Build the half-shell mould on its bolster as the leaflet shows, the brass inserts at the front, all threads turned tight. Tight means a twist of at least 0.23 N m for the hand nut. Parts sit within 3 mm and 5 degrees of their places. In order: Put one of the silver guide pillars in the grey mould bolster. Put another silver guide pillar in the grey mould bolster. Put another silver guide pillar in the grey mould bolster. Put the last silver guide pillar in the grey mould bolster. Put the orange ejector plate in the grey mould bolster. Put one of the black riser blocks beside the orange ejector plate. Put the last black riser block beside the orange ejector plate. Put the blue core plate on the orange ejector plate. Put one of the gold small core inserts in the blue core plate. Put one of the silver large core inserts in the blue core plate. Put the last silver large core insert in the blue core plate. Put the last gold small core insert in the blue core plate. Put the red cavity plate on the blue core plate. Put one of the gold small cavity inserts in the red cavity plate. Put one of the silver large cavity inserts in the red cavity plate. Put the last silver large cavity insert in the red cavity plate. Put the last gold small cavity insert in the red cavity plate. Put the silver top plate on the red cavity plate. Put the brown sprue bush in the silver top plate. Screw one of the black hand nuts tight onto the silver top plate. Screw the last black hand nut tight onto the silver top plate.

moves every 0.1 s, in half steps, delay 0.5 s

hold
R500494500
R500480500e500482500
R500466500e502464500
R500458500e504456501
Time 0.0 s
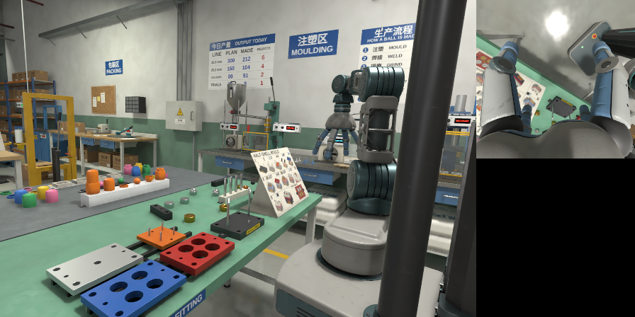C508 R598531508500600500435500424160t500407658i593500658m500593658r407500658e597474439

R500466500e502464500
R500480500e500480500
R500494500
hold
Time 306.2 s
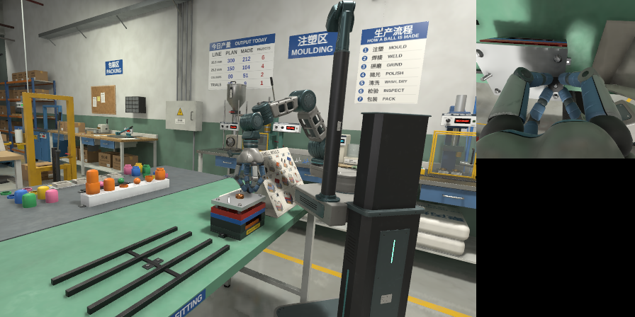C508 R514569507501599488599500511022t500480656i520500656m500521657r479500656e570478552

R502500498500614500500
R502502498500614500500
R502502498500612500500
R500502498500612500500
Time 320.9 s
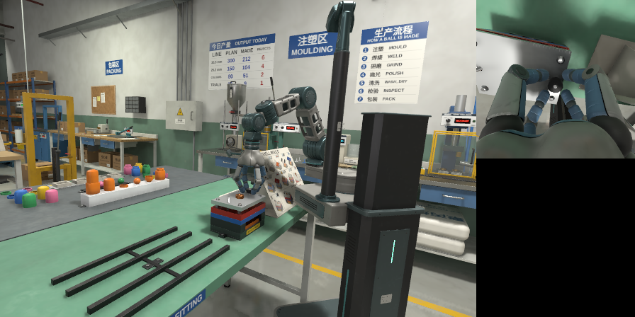C508 R514570507500600500592499540036t500472658i528500658m500528657r471500657e567476546

R500500500500616500500t500520490i471500484m500472484r527500484
R500498500500616500500t500522488i468500480m500469480r530500481
R500498500500616500500i468500480m500469480r531500480
R500498500500616500500r530500481
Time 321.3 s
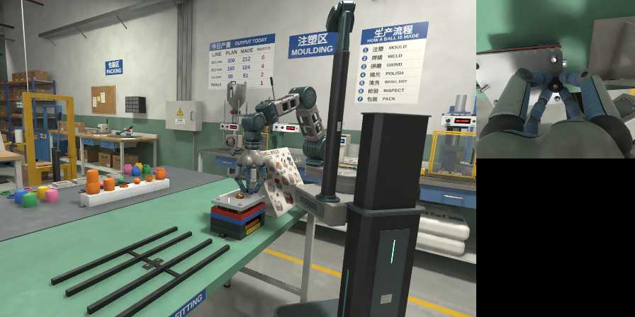C508 R514570507500600500599500484024t500478657i522500658m500521658r478500658e567476546

R500498500500614500500
R500498500500614500500
R500498502500616500500
R500498502500616500500e504506503
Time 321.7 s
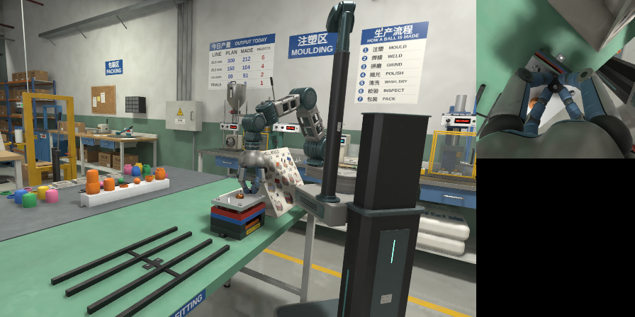C508 R514570507500600500555500416021t500480657i520500657m500520657r480500657e568477546

R500498502500616500500
R500498502500616500500
R500498500500616500500
R500498502500616500500
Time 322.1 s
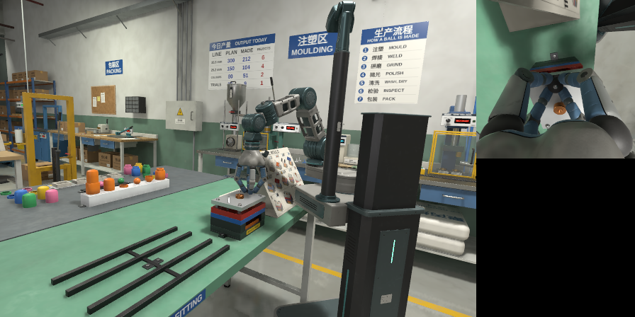C508 R514570507500600500476500403021t500480657i520500657m500520657r480500657e568477546

R502498502500616500500
R502498502500616500500
R502498502500616500500
R502498500500616500500e504506501
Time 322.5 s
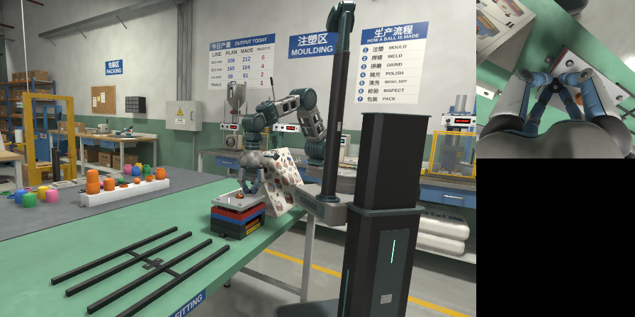C508 R514570507500600500418500443021t500480657i520500657m500520657r480500657e568478546

R502498500500616500500
R502498500500616500500
R502498500500614500500
R502498500500614500500
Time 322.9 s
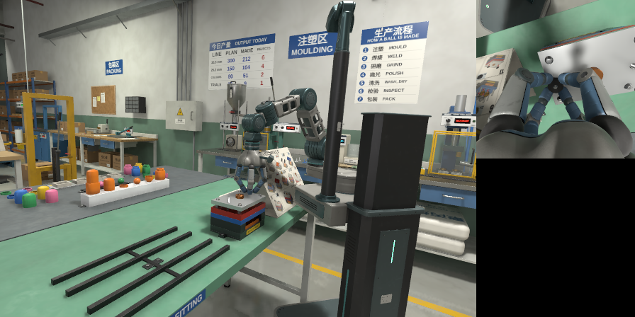C508 R514570507500600500405500532021t500480657i520500657m500520657r480500657e568477546

R502498500500616500500
R502498500500616500500
R502498500500616500500
R502498500500608500500e504508501
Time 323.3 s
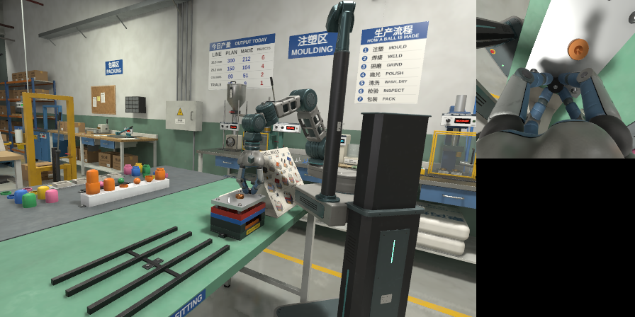C508 R514570507500600500460500591021t500480657i520500657m500520657r480500657e568478546

R502498500500570500500
hold
R500498500500504500500
hold
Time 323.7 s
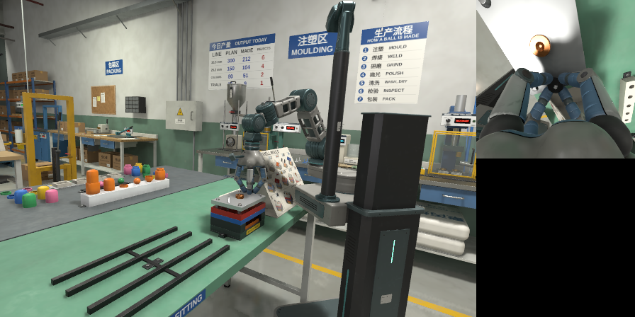C508 R514570507500600500530500595021t500480657i520500657m500520657r480500657e569478546

hold
R502498500500492500500t500511495i483500492m501483492r516500492
R502498500500478500500t500499500i501500500m500499500r501500500
R500498500500442500500t500498500i502500500m500502500r498500500
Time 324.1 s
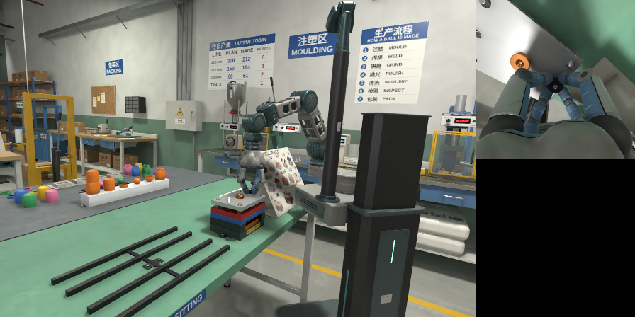C508 R514570507500600500566500575021t500480657i520500657m500520657r480500657e569479546

R500498500500408500500t500496500i504500500m500504500r496500500
R500500500500388500500t500493499i508500499m500508499r492500499
R500500500500384500500t500492500i509500499m500509499r491500499
R500500500500384500500t500495500i506500500m500506500r495500500
R500500500500386500500i502500500m500502500
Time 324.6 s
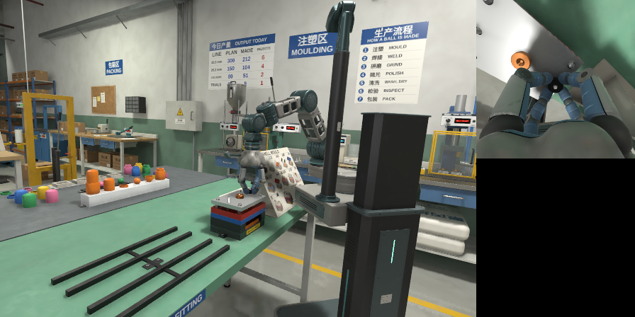C508 R514570507500600500551500586025t500478657i522500658m500522658r478500658e569479546

R502500500500386500500
R502500500502384500500
R500500502502384500500
R500500500500384498500
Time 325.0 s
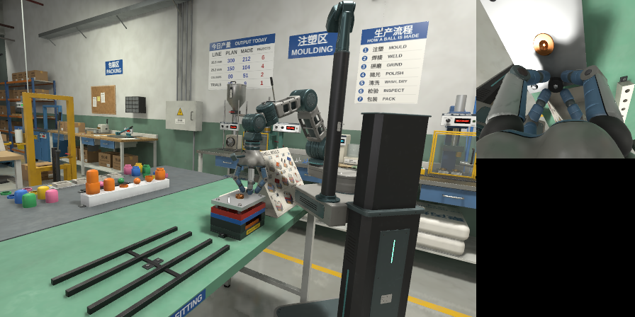C508 R514570507500600500482500598040t500470657i529500657m500529657r470500657e569478546

R500500500500384498500e498502500
R500500500500386500500
R502500500500386500500
R500498500500384500500
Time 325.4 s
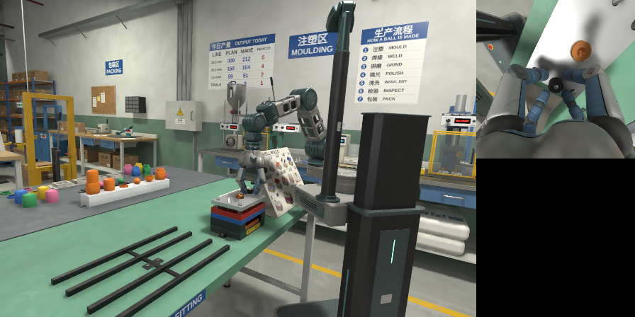C508 R514570507500600500411499545041t500470657i530500657m500530657r470500657e568477546

R500500500500384500500
R500500500500386500500
R500500500500386500500
R500498500500384500500
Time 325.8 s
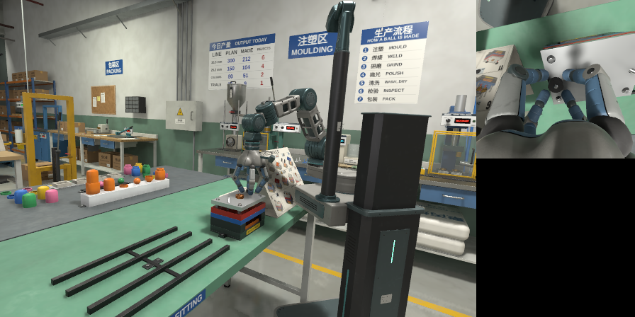C508 R515570507500600500406500465041t500470657i530500657m500530657r470500657e568477546

R500498500500384500500e502504500
R500500500502384500500
R500500500500386500500
R500500500500386500500
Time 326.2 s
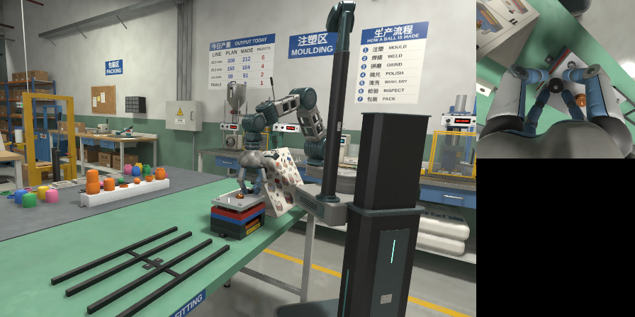C508 R514570507500600500462500407041t500470657i530500657m500530657r470500657e568477546

R500500500500386500500
R502500500500384502500
R500500500500384500500
R500500500500384500500
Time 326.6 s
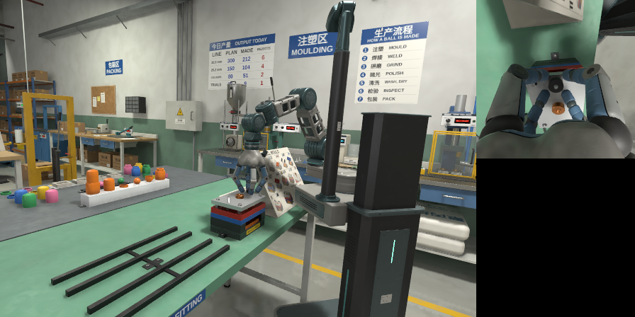C508 R514570507500600500534500406041t500470657i530500657m500530657r470500657e568477546

R500500500500384500500
R502500500500392500500
R502498500500432500500
R500500500500474500500
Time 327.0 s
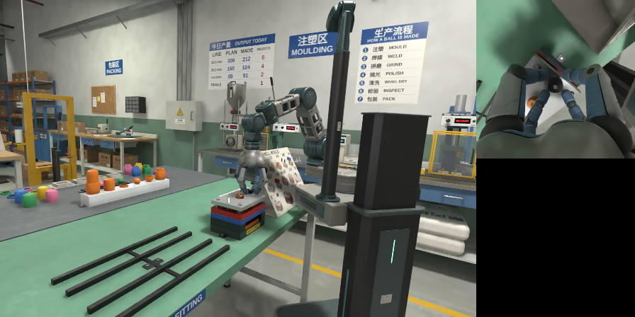C508 R514570507500600500596500471041t500470657i530500657m500530657r470500657e568476546

hold
R500500500
hold
R500498500500504500500t500511500i489500500m500489500r511500500
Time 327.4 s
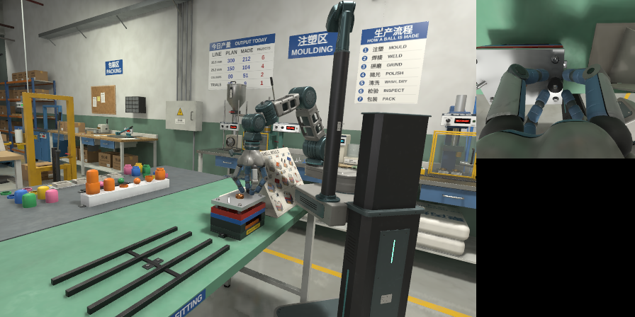C508 R515570507500600500592500539041t500470657i530500657m500530657r470500657e567476546

R500500500500512500500
R500500500500538500500t500511500i489500500m500489500r511500500
R500500500500576500500t500504498i493500497m500493497r507500497e502510500
R502500502500604500500t500510494i483500490m500482490r518500490
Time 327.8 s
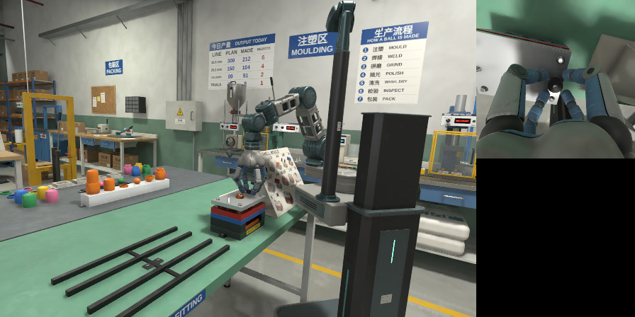C508 R514570507500600500591500541041t500470657i530500657m500530657r470500657e567476546

R502500500500614502500t500517489i472500482m500472482r528500482
R500500500500616500500t500518489r528500482
R500498500500616500500i473500483m500473483r528500482
R500498500500616500500
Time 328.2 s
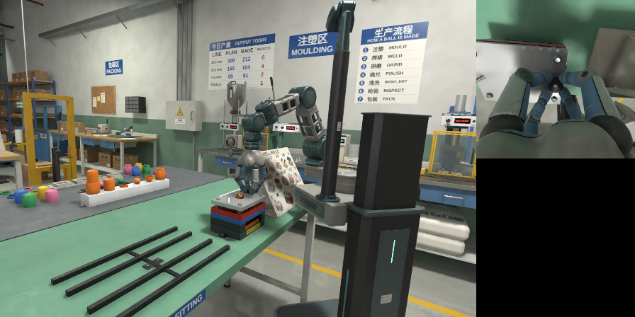C508 R514570507501600500599499514024t500479658i522500658m500522658r478500658e567476546

R500498500500616500500m500472482r528500482
R500498500500614500500
R500498500500614500500
R500498502500616500500
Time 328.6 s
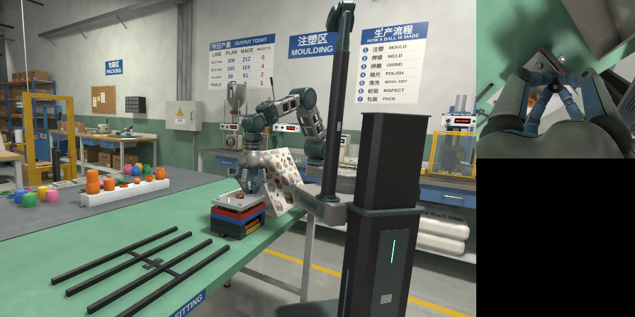C508 R514570507500600500578500437021t500480656i520500656m500520656r480500657e568477546

R502498502500616500500
R502498500502616500500e504508499
R502498500502616500500
R502498502500616500500
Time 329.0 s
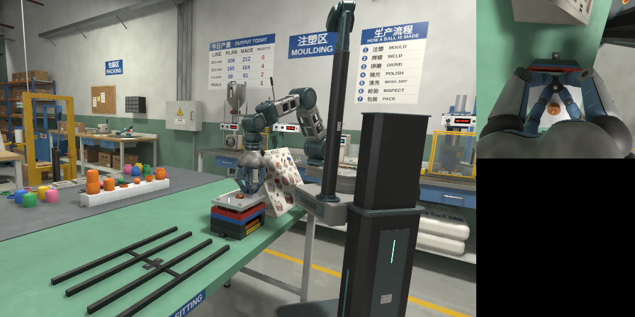C508 R514570507500600500496500400021t500480656i520500656m500520656r480500656e568477546

R500498502500614500500
R502498502500616500500
R502498500500616500500
R502498500500616500500
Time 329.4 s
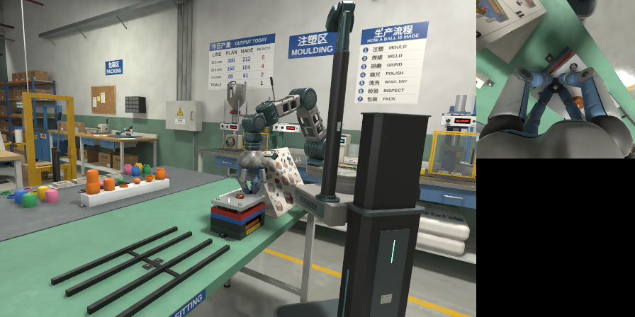C508 R514570507500600501424500435021t500480656i520500656m500520656r480500656e568478546

R502498500500614500500
R502498500500616500500
R502496500500616500500
R502496500500616500500
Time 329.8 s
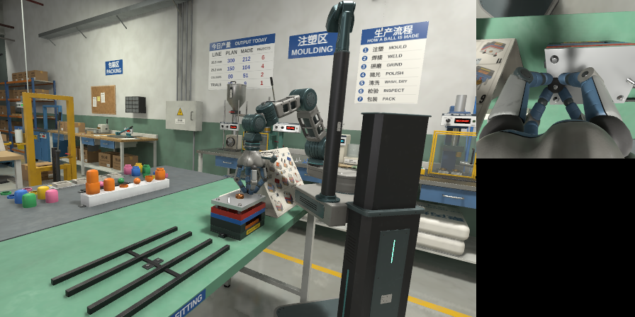C508 R514570507500600500401500512021t500480656i520500656m500520656r480500656e568478546

R502498500500614500500
R502498500500614502500e506508501
R500496500500616502500
R500496500498616502500
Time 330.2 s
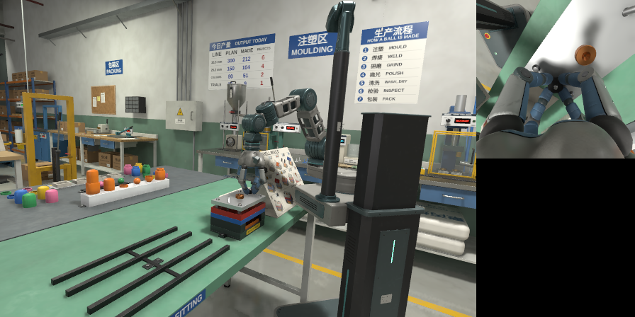C508 R514570507500600501442500581021t500480656i520500656m500520656r480500656e568478546

R500498500498616500500
R500498500500590500500
R500496500500546500500
R500496500500514500500
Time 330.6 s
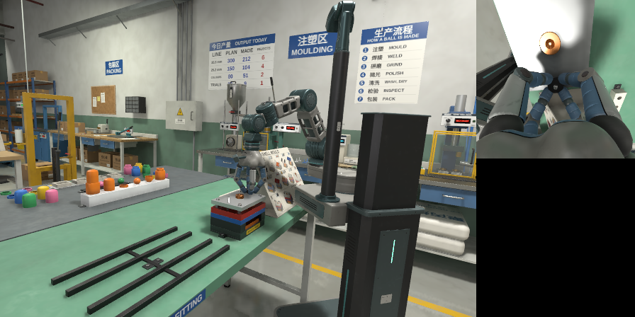C508 R514570507500600501520499598021t500480656i520500656m500520656r480500656e569479546

Rt500517491i473499483r528499482
hold
hold
Ri473499483r528499482
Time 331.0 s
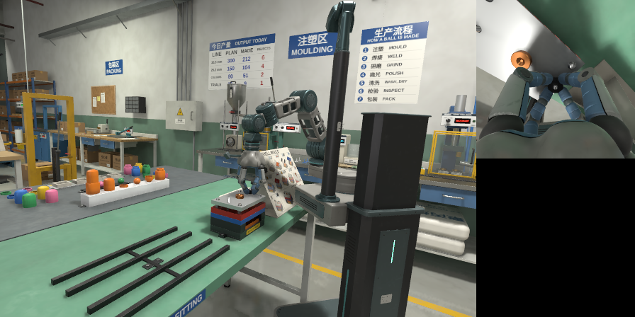C508 R514570507500600500566499575021t500480656i520500656m500520656r480500656e569479546

Ri473499483r528499482
R500494500i473499483r528499482
Ri473499483r528499482
Ri473499483r528499482
Ri473499483r528499482
Rt500516492i472499483r528499482
Rt500512494i479499488m500478487r522499487
R500494500500492502500t500504498i492500496m500492496r508500496
R500494500500478502500t500499500i501500500m500501500r499500500
R502496500500444500500t500497500i503500500m500503500r497500500
R502496500500410500500t500495500i505500500m500504500r496500500
R502500502500392498500t500493501i507500500m500507500r493500500
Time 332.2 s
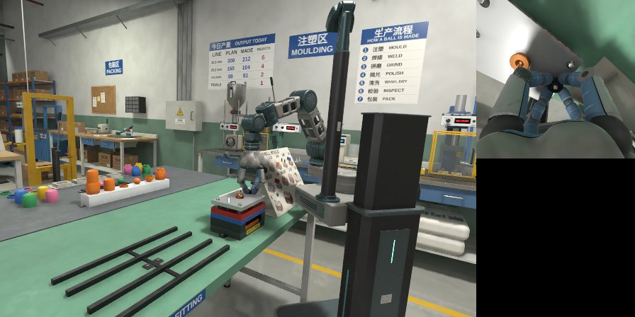C508 R514570507501600500566499575021t500480656i520500656m500520656r480500656e568479546

R500502502500388498500t500493501i508500500m500508500r493500500
R500502500500388500500t500497501i504500501m500505501r496500501
R500500500500388500500
R502498500500388500500
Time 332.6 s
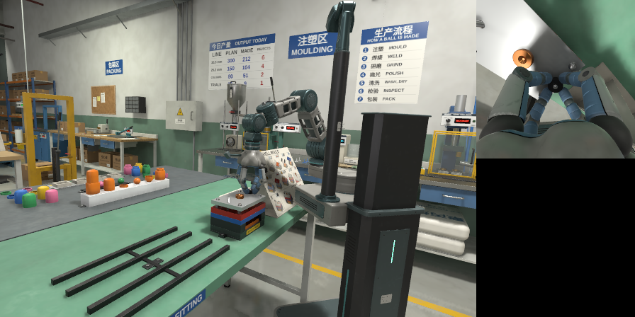C508 R514570507500600500543500590027t500477656i523500657m500523657r477500657e569478546

R500500500500388500500e502504500
R500500500500388500500
R502500502500388500500t500499500
R500500500500388500500
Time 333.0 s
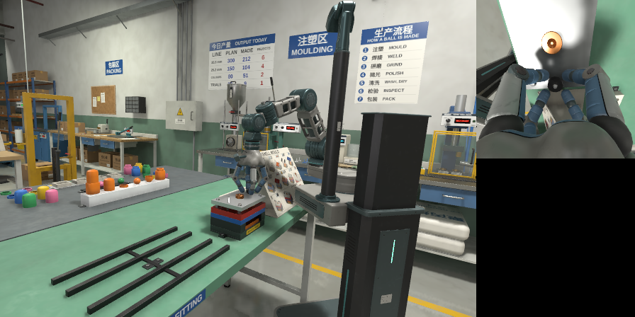C508 R514570507500600500465500594041t500470657i530500657m500530657r470500657e568478546

R500500500502388500500
R500498500502388500500
R500500500500388500500
R500500500500388498500
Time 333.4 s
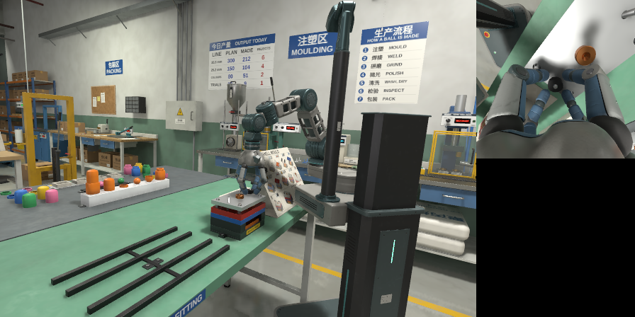C508 R514570507500600500405500531041t500470657i530500658m500531658r470500658e569478547

R502500500500388498500
R500500500500388500500
R500500500500388500500
R500498500500388500500
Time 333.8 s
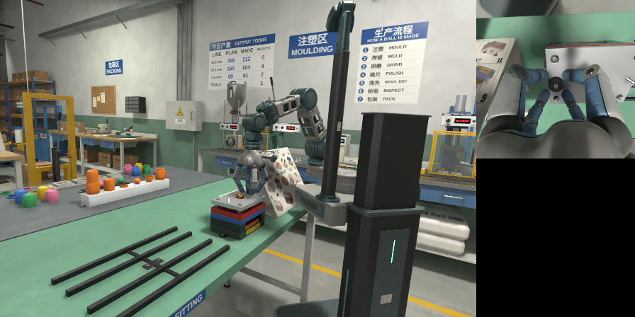C508 R514570507500600500408500462042t500470657i530500658m500531658r470500658e568477546

R500500500500396500500e506504503
R500500500500434502500
R502500500500474500500
hold
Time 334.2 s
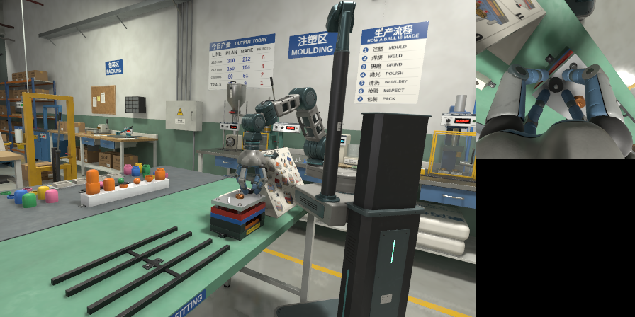C508 R514570507500600500473500404042t500470657i530500658m500531658r470500658e568477546

hold
hold
hold
hold
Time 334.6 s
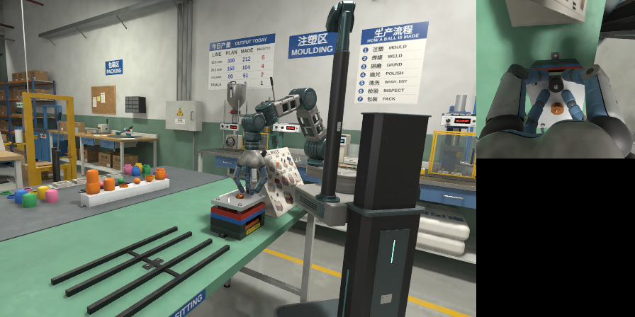C508 R514570507500600500522500403042t500470657i530500658m500531658r470500658e568477547

R500502500
hold
R500502500
hold
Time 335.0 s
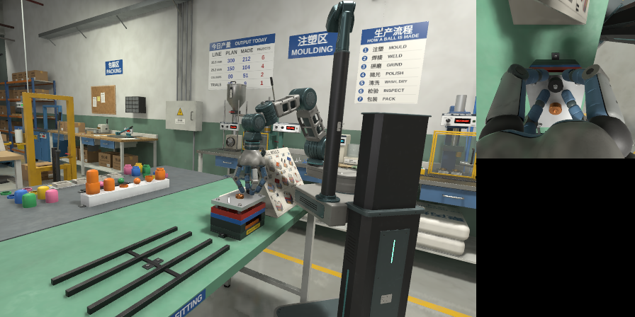C508 R514570507501600500522500402042t500470657i530500658m500531658r470500658e568477546

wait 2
R500500500500508502500t500511500i488500500m500487500r512500500
R500500500500522502500
R502500500500556500500t500511500i492500499m500492499r506500499
R500500500500590500500t500505500i498500499m500499499r502500499
R500500500500608500500t500507496i488500494m500486493r514500493
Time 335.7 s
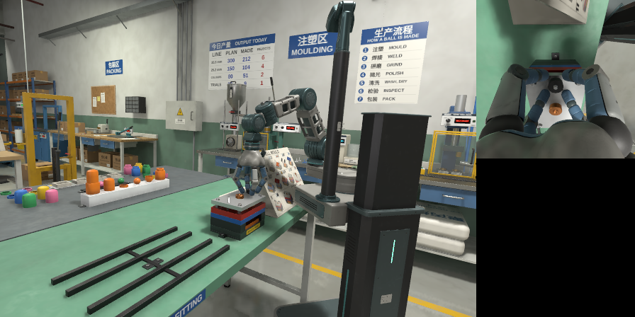C508 R514570507501600500522500402042t500470657i530500658m500531658r470500658e568477546

R500500500500610500500t500513492i477500488m500475487r525500487
R500500500500612500500t500516490i472500484m500469483r529500484
R500498500500612500500t500517490i471500483m500470482r529500483
R500498500500612500500t500519490i469500481m500467480r532500481
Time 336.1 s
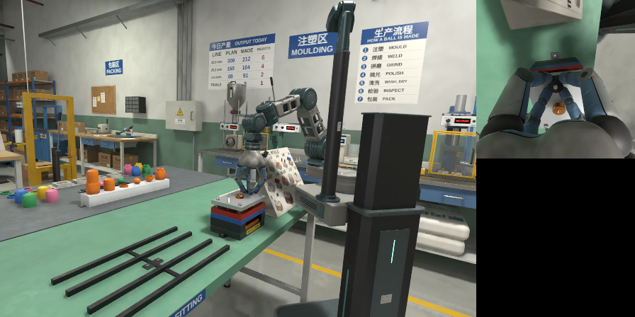C508 R514570507500600500485500401024t500479658i522500658m500523658r477500658e568477546

R500498500500612500500t500519489i468500480m500467479r532500480
R500498500500612500500m500467480
R500498500500612500500e502506500
R500498502500612500500
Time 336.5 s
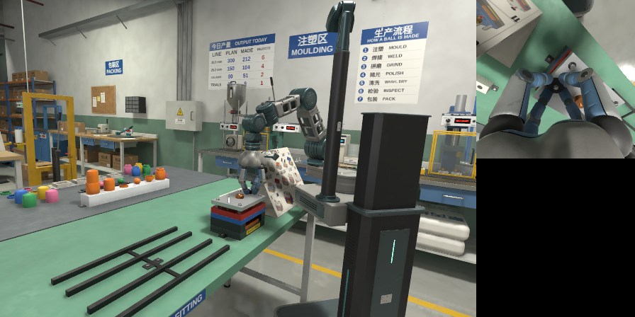C508 R514570507500600500425500434021t500480656i520500657m500521658r480500657e568477546

R500498502500614500500
R500498502498614500500
R500498502498612500500
R500498502500612500500
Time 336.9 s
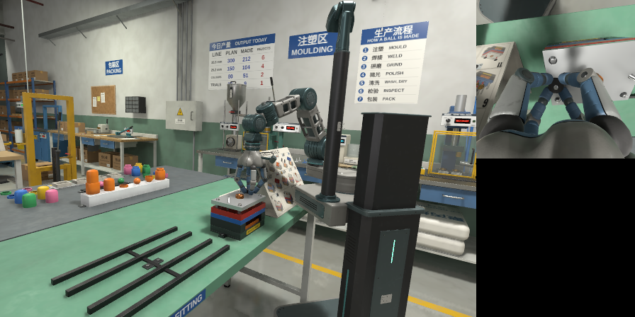C508 R514570507500600501402500518021t500481656i520500657m500521657r480500657e568478546

R500498502500612500500
R500498502500612500500e506508503
R502498502498612500500
R502498502500614500500
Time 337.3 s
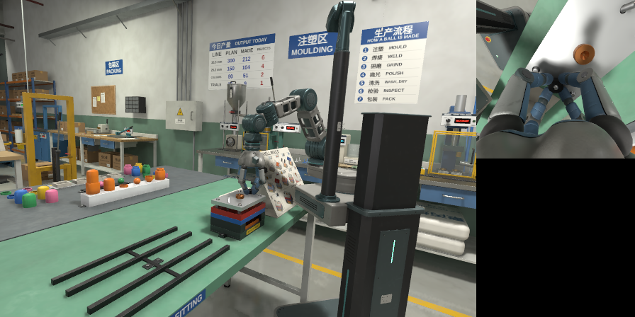C508 R514571507500600500444500583021t500480656i520500657m500521657r480500657e568478546

R502498502500606500500
R502498502500568500500
hold
R502498502500506500500
